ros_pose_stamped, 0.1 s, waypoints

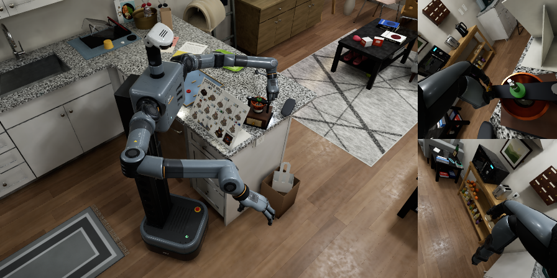R 630 -444 397, 0 0 -100, 100 7 0, 96, tips 16 -13 122, 29 106 123, 6 107 124, -18 107 121. L 536 531 180, 1 0 -100, -44 90 -1, 1, tips 23 -36 122, 25 -66 124, 6 -41 117, -14 -43 57. Base. Camera 687 -1133 1494, -23 66 -71, 95 30 -2
right_pose: {position: {x: 0.6296, y: -0.4435, z: 0.3970}, orientation: {x: -0.683, y: -0.730, z: 0.002, w: 0.001}}
right_gripper: {position: 0.0960}
right_thumb: {thumb_x: 0.0165, thumb_y: -0.0129, thumb_z: 0.1218}
right_index: {index_x: 0.0291, index_y: 0.1060, index_z: 0.1235}
right_middle: {middle_x: 0.0056, middle_y: 0.1068, middle_z: 0.1244}
right_ring: {ring_x: -0.0180, ring_y: 0.1069, ring_z: 0.1210}
left_pose: {position: {x: 0.5361, y: 0.5307, z: 0.1803}, orientation: {x: -0.227, y: 0.974, z: -0.004, w: 0.006}}
left_gripper: {position: 0.0009}
left_thumb: {thumb_x: 0.0225, thumb_y: -0.0364, thumb_z: 0.1217}
left_index: {index_x: 0.0253, index_y: -0.0663, index_z: 0.1245}
left_middle: {middle_x: 0.0056, middle_y: -0.0413, middle_z: 0.1169}
left_ring: {ring_x: -0.0136, ring_y: -0.0432, ring_z: 0.0566}
base: {forward: 0.0000, left: 0.0000, turn_left: 0.000}

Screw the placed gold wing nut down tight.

right_pose: {position: {x: 0.6276, y: -0.4458, z: 0.3979}, orientation: {x: -0.681, y: -0.732, z: -0.001, w: -0.002}}
right_thumb: {thumb_x: 0.0167, thumb_y: -0.0124, thumb_z: 0.1220}
right_index: {index_x: 0.0294, index_y: 0.1065, index_z: 0.1231}
right_ring: {ring_x: -0.0176, ring_y: 0.1069, ring_z: 0.1210}
left_pose: {position: {x: 0.5306, y: 0.5272, z: 0.1808}, orientation: {x: -0.216, y: 0.976, z: -0.003, w: 0.000}}
left_gripper: {position: 0.0021}
left_thumb: {thumb_x: 0.0224, thumb_y: -0.0359, thumb_z: 0.1216}
left_index: {index_x: 0.0253, index_y: -0.0671, index_z: 0.1244}
left_middle: {middle_x: 0.0056, middle_y: -0.0423, middle_z: 0.1169}
left_ring: {ring_x: -0.0135, ring_y: -0.0428, ring_z: 0.0566}
